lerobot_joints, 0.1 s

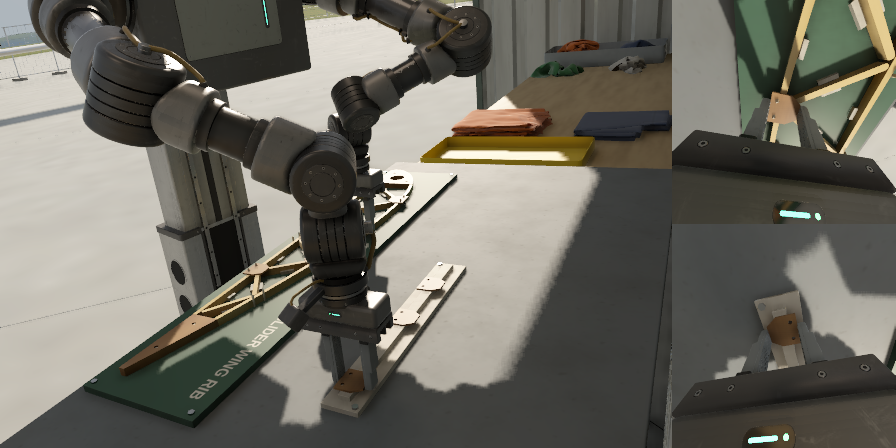R joints 72 18 -108 60 -62 -4 28, 580 -216 27, 0 0 -100, -96 -28 0, 38. L joints 68 12 -129 129 -68 -44 -53, 232 162 37, 0 0 -100, -98 -19 1, 38. Torso joints 909. Base. Camera 1078 -646 498, -70 61 -36, 69 71 -13
{"right_j1.pos": 72.4, "right_j2.pos": 17.5, "right_j3.pos": -107.7, "right_j4.pos": 60.1, "right_j5.pos": -61.8, "right_j6.pos": -3.6, "right_j7.pos": 28.0, "right_grip.pos": 34, "left_j1.pos": 67.8, "left_j2.pos": 12.3, "left_j3.pos": -128.9, "left_j4.pos": 129.3, "left_j5.pos": -68.1, "left_j6.pos": -43.7, "left_j7.pos": -53.1, "left_grip.pos": 34, "t1.pos": 908.9, "forward.pos": 0.0, "left.pos": 0.0, "turn_left.pos": 0.0}

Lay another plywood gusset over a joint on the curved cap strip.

{"right_j1.pos": 72.4, "right_j2.pos": 17.5, "right_j3.pos": -107.7, "right_j4.pos": 60.1, "right_j5.pos": -61.8, "right_j6.pos": -3.5, "right_j7.pos": 28.0, "right_grip.pos": 26, "left_j1.pos": 67.6, "left_j2.pos": 12.4, "left_j3.pos": -129.0, "left_j4.pos": 129.0, "left_j5.pos": -68.0, "left_j6.pos": -44.1, "left_j7.pos": -53.4, "left_grip.pos": 26, "t1.pos": 908.7, "forward.pos": 0.2, "left.pos": 0.0, "turn_left.pos": 0.0}
